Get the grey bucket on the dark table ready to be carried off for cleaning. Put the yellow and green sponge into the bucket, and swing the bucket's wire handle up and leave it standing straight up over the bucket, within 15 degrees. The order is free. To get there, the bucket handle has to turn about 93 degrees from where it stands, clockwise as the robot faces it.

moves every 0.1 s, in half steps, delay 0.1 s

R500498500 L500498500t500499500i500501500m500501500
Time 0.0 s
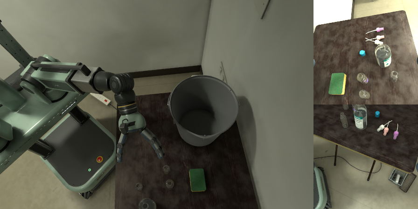C563 R396683213567564537550498413126t500425646i512574647m488574647e346650213 L472677296518557420403526497126t500575645i512426647m488426647e440651355

L506508500499494501500t500495500i500505500m500505500
L514522497500484503500i500505500m500505500
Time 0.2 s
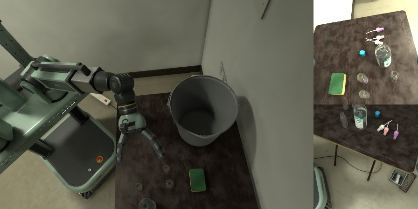C563 R396683213567564537550498413126t500425646i512574647m488574647e346650213 L472677296518557420403526497126t500575646i512427647m488427647e440651355

L526542495500472506500t500496501i500503501m500503501
L536558491500462508500t500485504i500511503m500511503
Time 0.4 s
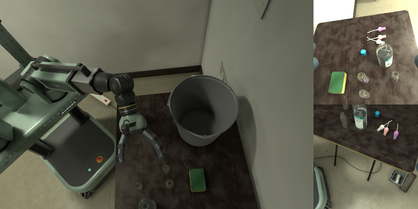C563 R396683213567564537550498413126t500425646i512574647m488574647e346650212 L473679296521557421403525493123t500571646i512431647m488431647e440652354

L541568491500456511500t500494502i500505501m500505501
L544572491498452513500t500487503i500512502m500512502
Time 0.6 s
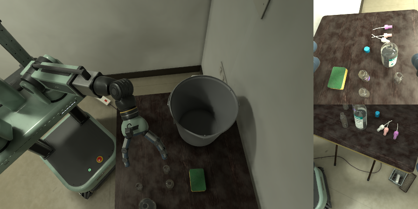C563 R396682213567564537550498413126t500425646i512574647m488574647e346650212 L478686295530558424405521479108t500562648i512437649m488437649e438658352

L547574491498450513500t500507497i500495498m500495498
L547574491500450511500t500508497
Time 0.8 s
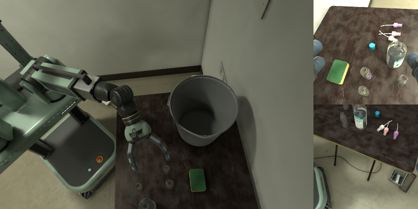C563 R396682213567564537550497413126t500425646i512574647m488574647e346650212 L482692294537559429408517466103t500560649i512439649m488439649e437663349

L548574490500450511500
L547574488500450511500
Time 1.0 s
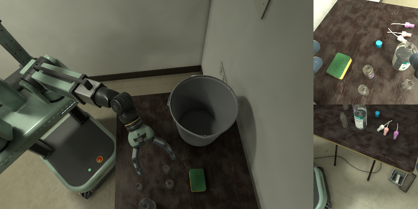C563 R396682213567564537550497413126t500425646i512574647m488574647e346650212 L486698294545561434413514453118t500568646i512433647m488433647e437667346

L547574488500450511500
L547574488500450511500
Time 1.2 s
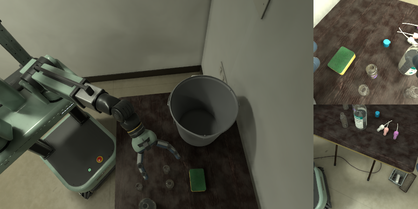C563 R396682213567564537550497413126t500425646i512574647m488574647e346650212 L490704293552562441420511441120t500569646i512432647m488432647e437671342

L547574488500450511500
L547572488500450511500
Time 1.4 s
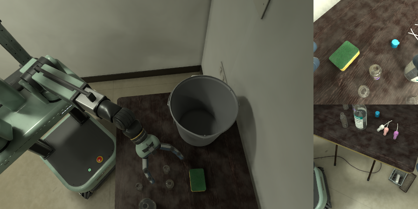C563 R396682213567564537550497413126t500425646i512574647m488574647e346650212 L493709292556563447426509433120t500570645i512432647m488432647e438673340

L547572488500450511500
L547574488500448511500
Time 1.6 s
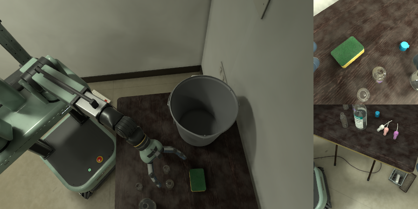C563 R396683213567564537550497413126t500425646i512574647m488574647e346650212 L498717291562566457438506421121t500570645i512432647m488432647e440679332

L548574487500448511500
L550574488500450511500
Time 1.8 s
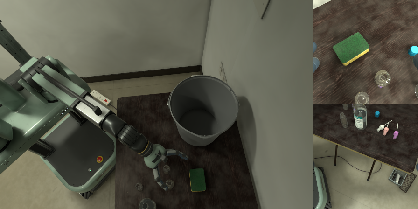C563 R396683213567564537550497413126t500425646i512574647m488574647e346650212 L502723291565568466450504413121t500570645i512432647m488432647e442683326

L550574488498450513500
L550574491498450513500
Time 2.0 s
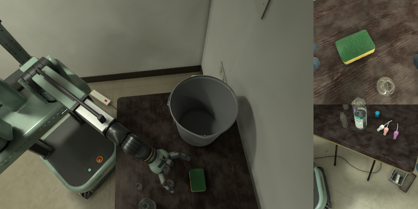C563 R396683213567564537550497413126t500425646i512574647m488574647e346650212 L505728290566570473459503409121t500570645i512432647m488432647e444685323

L547572491500450511500
L545570492500452511500
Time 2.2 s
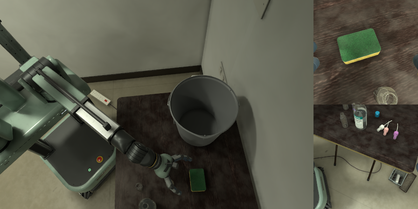C563 R396683213567564537550497413126t500425646i512574647m488574647e346650212 L510736289567573484476501403121t500570645i512432647m488432647e450691315

L538562494500458508500
L533552496500466508500
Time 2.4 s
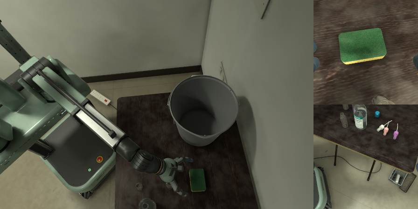C563 R396683213567564537550498413126t500425646i512574647m488574647e346650212 L514741289566575493489501401121t500570645i512432647m488432647e454695309

L521534499500476506500
hold
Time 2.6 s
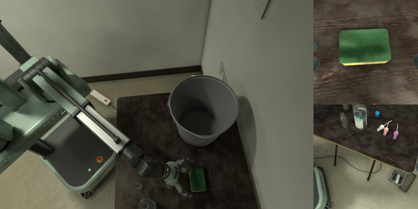C563 R396683213567564537550498413126t500425646i512574647m488574647e346650212 L516745289565576498497500400121t500570645i512432647m488432647e457697306

L504506502
L500500500
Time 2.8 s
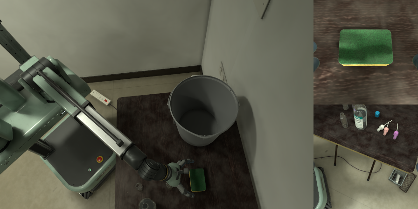C563 R396683213567564537550498413126t500425646i512574647m488574647e346650212 L516746289565576500499500400121t500570645i512432647m488432647e458698305

hold
L500498500
hold
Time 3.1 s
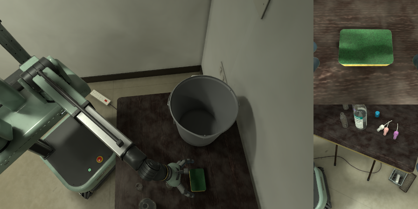C563 R396683213567564537550498413126t500425646i512574647m488574647e346650212 L516746289565576500499500400121t500570645i512432647m488432647e458698305

hold
hold
L501496501
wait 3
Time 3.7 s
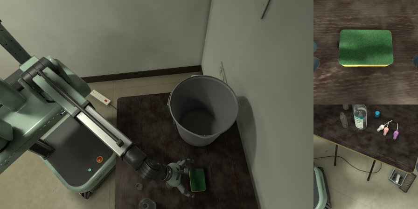C563 R396683213567564537550498413126t500425646i512574647m488574647e346650212 L517746289565576500499500400121t500570645i512432647m488432647e458698305

L508518500
L518536499500502500500
L530558499
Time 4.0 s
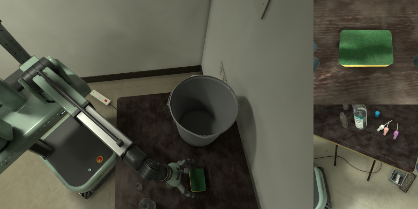C563 R396683213567564537550498413126t500425646i512574647m488574647e346650212 L517747289565576500499500400121t500570645i512432647m488432647e459700305

L535564496499504499500
L534560498
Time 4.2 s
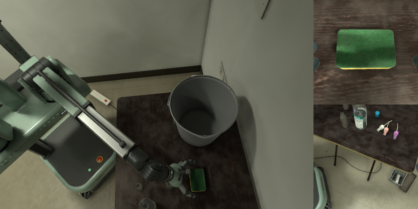C563 R396683213567564537550498413126t500425646i512574647m488574647e346650212 L520752289565576499498500400121t500570645i512432647m488432647e462704305

L527550499
L516530499
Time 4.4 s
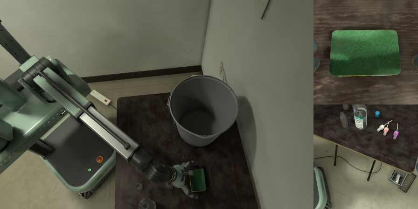C563 R396683213567564537550498413126t500425646i512574647m488574647e346650212 L523757288565576498498500400121t500570645i512432647m488432647e464708305

hold
L503502500
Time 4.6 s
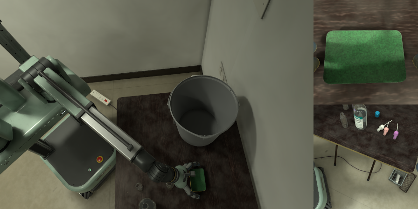C563 R396683213567564537550498413126t500425646i512574647m488574647e346650212 L524760288565576498497500400121t500570645i512432647m488432647e465710305

hold
hold
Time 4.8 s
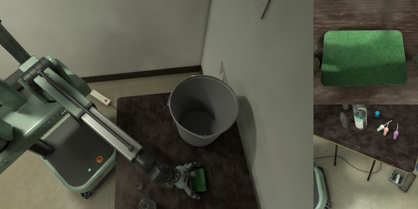C563 R396683213567564537550498413126t500425646i512574647m488574647e346650212 L524760288565576498497500400121t500570645i512432647m488432647e465710305

Lt500487500i500511500m500511500
hold
Lt500489500i500511500m500511500
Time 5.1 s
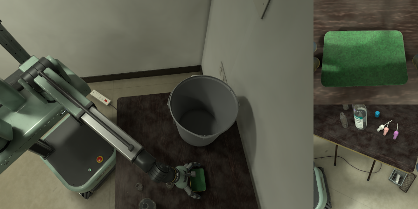C563 R396683213567564537550498413126t500425646i512574647m488574647e346650212 L524760288565576498497500400109t500564646i512437647m488437647e465710305

Lt500494500i500511500m500511500
Lt500496500i500511500m500511500
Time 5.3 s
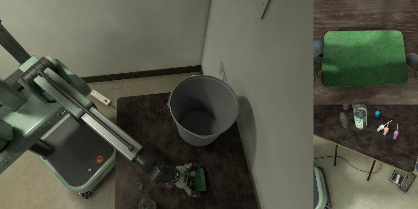C563 R396683213567564537550498413126t500425646i512574647m488574647e346650212 L524760288565576498497500400097t500557646i512443647m488443647e465710305

Lt500496500i500511500m500511500
Lt500494500i500511500m500511500
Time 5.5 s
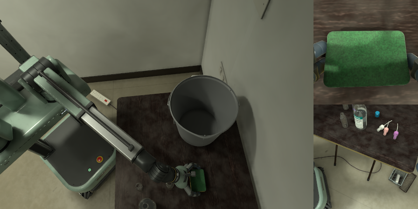C563 R396683213567564537550498413126t500425646i512574647m488574647e346650212 L524760288565576498497500400089t500556646i512449647m488449647e465710305

Lt500491500i500504500m500504500
Lt500490500i500504500m500504500
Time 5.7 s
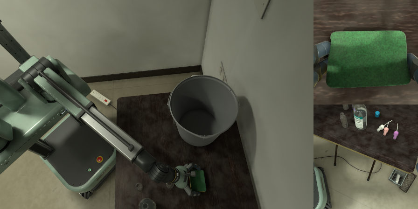C563 R396683213567564537550498413126t500425646i512574647m488574647e346650212 L524760288565576498497500400085t500555646i512452647m488452647e465710305

Lt500502500i500504500m500504500
hold
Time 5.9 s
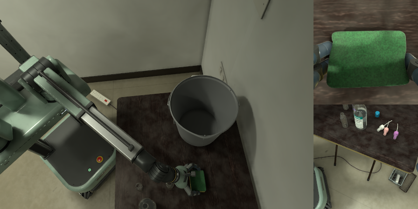C563 R396683213567564537550498413126t500425646i512574647m488574647e346650212 L524760288565576498497500400081t500551646i512453647m488453647e465710305

hold
Li500505500m500504500
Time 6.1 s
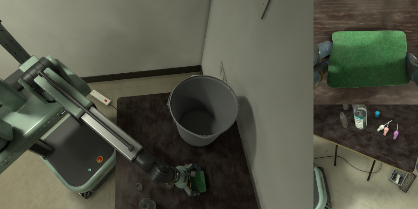C563 R396683213567564537550498413126t500425646i512574647m488574647e346650212 L524760288565576498497500400084t500555645i512454647m488454647e465710305

Lm500505500
Lt500493500i500500499m500500499
